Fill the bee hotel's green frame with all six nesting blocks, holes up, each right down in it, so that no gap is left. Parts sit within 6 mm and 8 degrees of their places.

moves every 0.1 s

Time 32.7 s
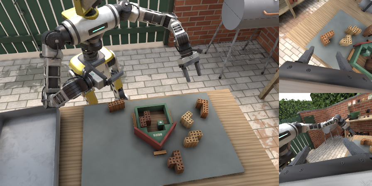C550 R471652416567507573574502432110e391699402 L576687432537575446417500444072e550662532

B500500490
B500500492
B500500494
hold
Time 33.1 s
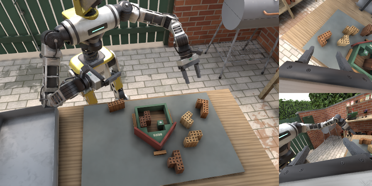C550 R470652415569507572572502431110e388699403 L575687429536575445416500445072e550662529

B500500499
B500500498
B500500495
B500500492
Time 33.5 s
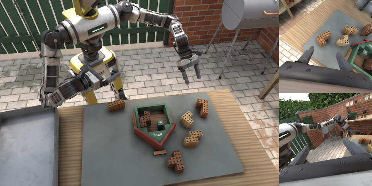C550 R469652415570507572572502430110e388699403 L575687428535575445416500446072e551662528

B500500490
B500500488
B500500487
B500500485
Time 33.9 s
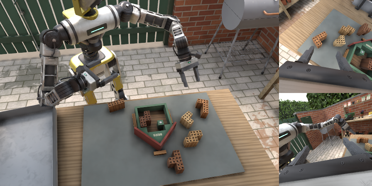C550 R466652414572507569569502427110e384699404 L572687422533575443414500449072e552662524

B500500484
B500500483
B500500483
B500500483
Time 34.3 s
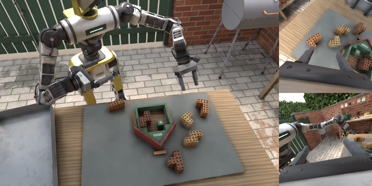C550 R462652412575507565565502424110e380699407 L568687416531575442412500453072e553662518

B500500484
B500500484
B500500485
B500500487
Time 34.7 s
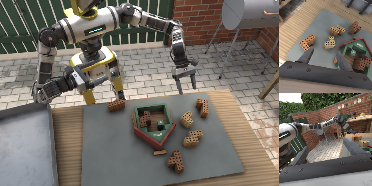C550 R458652410579507561561502421110e376699409 L564687408528575440409500458072e554662512

B500500490
B500500492
B500500493
hold
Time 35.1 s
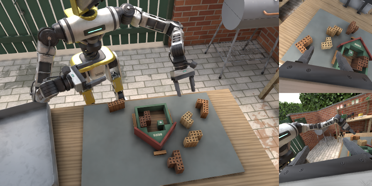C550 R456652410580507560560502420110e373699411 L562687405526575440408500460072e554662509

B500500498
B500500498
B500500496
B500500494
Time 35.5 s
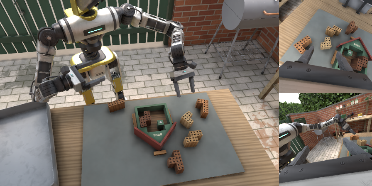C550 R455652409581507559559502419110e373699411 L561687404526575440408500461072e554662508

B500500492
B500500490
B500500488
B500500486
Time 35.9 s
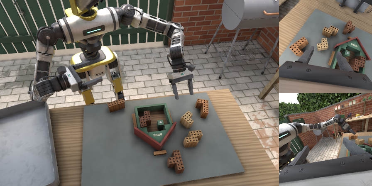C550 R453652409582507557557502418110e370699413 L559687401524575439407500463072e555662504

B500500484
B500500483
B500500483
B500500483
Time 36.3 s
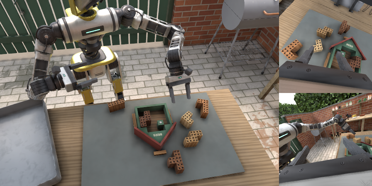C550 R448652408585507552552502415110e366699416 L553687394521575438405500468072e555662498

B500500483
B500500483
B500500484
B500500486
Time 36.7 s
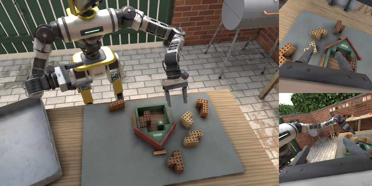C550 R444652407587507548548502412110e362699419 L548687388518575437404500473072e555662492

B500500487
B500500489
B500500491
B500500493
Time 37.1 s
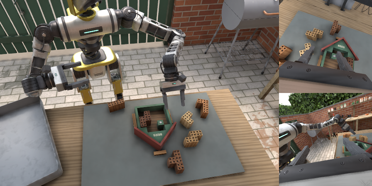C550 R441652406589507545545502411110e360699421 L544687384516575436403500476072e555662487

B500500495
hold
B500500494
B500500486
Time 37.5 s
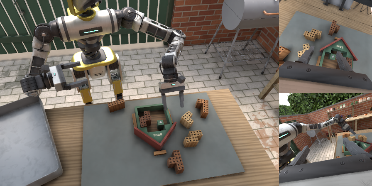C550 R440652406590507544544502410110e359699422 L543687383515575436403500477072e555662486

B500500482
B500500489
hold
hold
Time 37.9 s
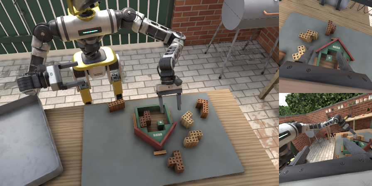C550 R437652406591507541541502409110e356699425 L539687379513575436402500481072e554662481

hold
hold
R497506493498502506500 L513503505501503500480
R494513485495505512500 L527506510502506500500
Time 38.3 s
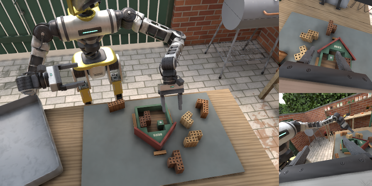C550 R436653404591513539539502408110e355698424 L543688381511576436401500483054e555661483

R492518479493507517500 L539509514502509500500
R490522476492507520500 L545511516502510501500
R489523474492508521500 L548512517503511501500
R488523474493508522500 L549511517503511500500
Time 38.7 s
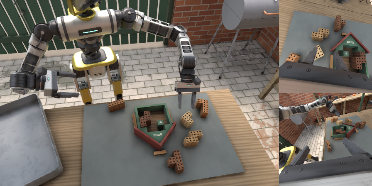C550 R432661395588539528530501405110e348689419 L559692387502578438400499496052e557659492

R487522474494508523500 L548511517503511499500
R487521475494508522500 L548511517502511499500
R490517479496507517500 L548511518502511499500
R493512486497504512500 L547510517503511499500
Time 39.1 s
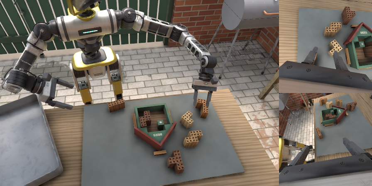C550 R427671384573567514518500402110e345680413 L583697396492581442401500514052e558658494

R496506493499502507500 L537508513502509499500
L525506509502506500500
R500500500 L513503505501503499500
hold
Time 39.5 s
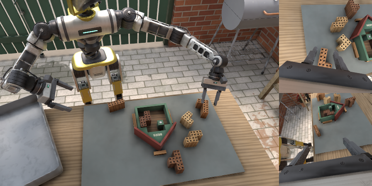C550 R427672383570570512517501401110e345679412 L592699399487582444402500522052e557658488

hold
hold
L500511496
L499520493
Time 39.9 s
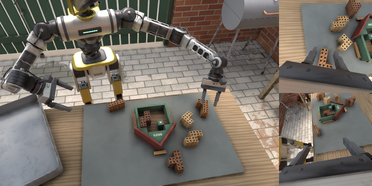C550 R427671383570570512517501401110e345679412 L592702398488582444402500522052e557659488

L498525493
L499523496
L500518497
L500512499
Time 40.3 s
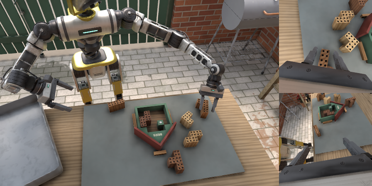C550 R427671383570570512517501401110e345679412 L591710396488582444402500522052e555662485

L500508500
L500506500
hold
L500501500
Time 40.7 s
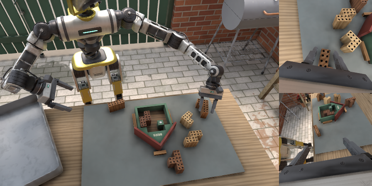C550 R427671383570570512517501401110e345679412 L591713396488582444402500522052e554663484

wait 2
L500500500500500500460
L500500500500500500460
L500500500500500500460
hold
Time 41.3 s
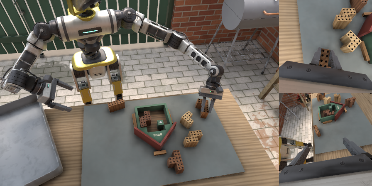C550 R427671383570570512517501401110e345679412 L591713396488582444402500522028e554663484

L500496500500499500500
L500488500500498500500
L500476500500492500500
L498465500500482500500
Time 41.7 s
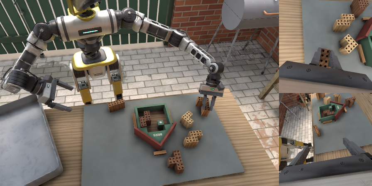C550 R427672383570570513517501401110e345679412 L591708396491582443401500516028e556661487

L492461500501475500500
L483462500500473501500
L475468500499472501500
L468475501500472501500
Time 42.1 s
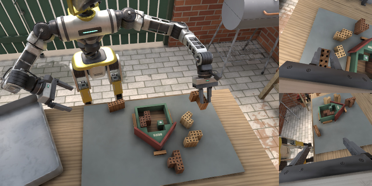C550 R427671383570570513517501401110e345679412 L583691396516582445404500473028e558655496

L463483502500472501500
L461489501500472500500
L459494502500472500500
L459497502500472501500
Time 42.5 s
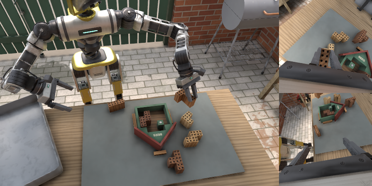C550 R427672383570570513517501401110e345679412 L566687397536582455422500437028e558655493

L459499503500472501500
L459500503500472501500
L458500503500472500500
L457500504500472500500e483499457
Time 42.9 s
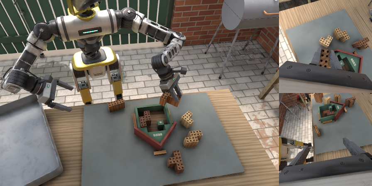C550 R427671383570570512517501401110e345679412 L549687398551582473453500412028e553660477

L457500504501472501500e482488457
L457500504501472501500e481478458
L456503504500472501500e480465460
L457505505500472500500e476459461
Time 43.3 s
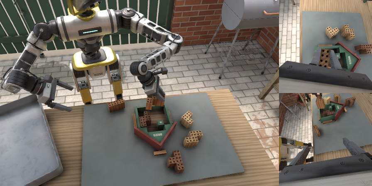C550 R427672383570570512517501401110e345679412 L530688399557582496492500400028e545651459

L465508505500475500500e477468469
L476514504500482500500e482484480
L487515502500490501500e489495489
L495512501500496501500e496499496
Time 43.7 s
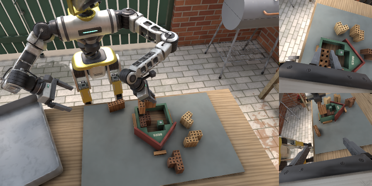C550 R427671383570570513517501401110e345679412 L521692400557582509515500401028e538642449

L498508500e499499499
L500503500
hold
hold
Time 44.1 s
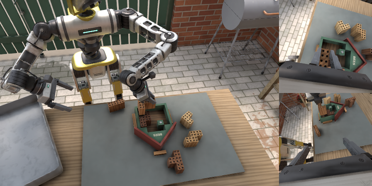C550 R427672383570570512517501401110e345679412 L521694400557582509515500401028e537642449

L499502499
L499504499e499497498
Re502503500 L499506499e499495499
L500508500e499496499
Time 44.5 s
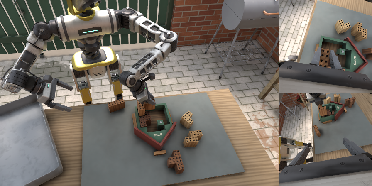C550 R427671383570570512517500401110e345679412 L521696400557582509515500401028e537641448

L500514500e498497499
L500518500e498498498
L500521500e498504497
L500522500e498507498
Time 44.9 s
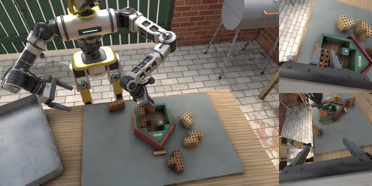C550 R427672383570570512517500401110e346679412 L521705400557582509515500401028e536641447

L500520500
L499515500
L499510501
L500506500
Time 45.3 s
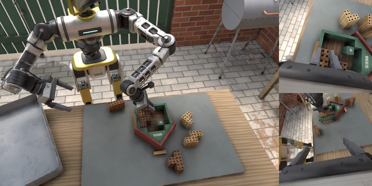C550 R427671383570570512517501401110e346679412 L521710400557582509515501401028e535644447

hold
hold
hold
L500500500499500500515
hold
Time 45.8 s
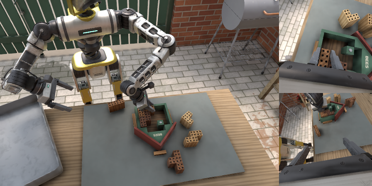C550 R427671383570570512517501401110e346679412 L521711400557582509515500401043e535644447

hold
hold
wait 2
R492506499499507501460 L500491500
R483513498499515503460 L500480500
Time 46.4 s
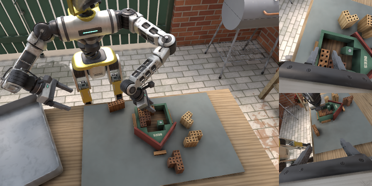C550 R425673383570571507510500401077e344680413 L521709400557582508515500401043e535644447

R474519498500522504460 L499468500e502480502
R470522497501525505470 L500465501e500473501
R468523497501526506500 L500476500e499478501
R467523497501526506500
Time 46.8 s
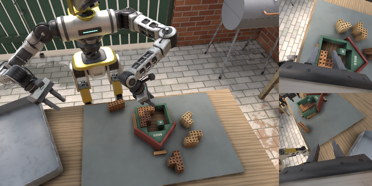C550 R413681381564575486478500402040e330679426 L521697400557582508515499401043e536634448

R467524498502526506500 L500500500
R466524498502527505500e483499533
R466524498503527505500e489505531
R466524499504527505500
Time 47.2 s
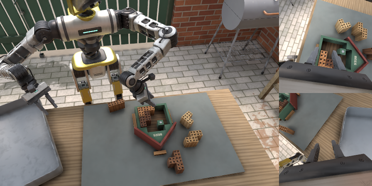C550 R399691380549580466442500418040e322679440 L521697400557582508515500401043e536634448

R466524499504526505500
R467523500504525504500
R473519501504521503500
R482513501503515502500
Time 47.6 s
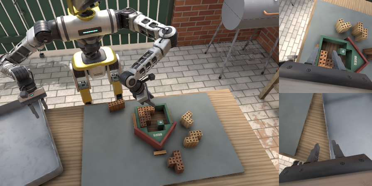C550 R385701380528585456416500446040e321683449 L521697400557582508515500401043e536634448

R491507500
R497502500
hold
hold
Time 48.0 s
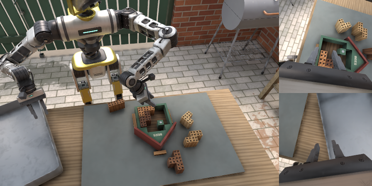C550 R383702380526586456414500449040e321683451 L521697400557582508515500401043e536634448

R502511497
R503522494
R502528494
R502527496
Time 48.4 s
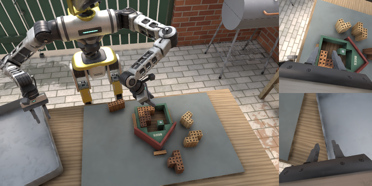C550 R384710378526586456414500449040e322685452 L521697400557582508515500401043e536634448

R501522498
R500515499500501500500
R500510500
R500506500
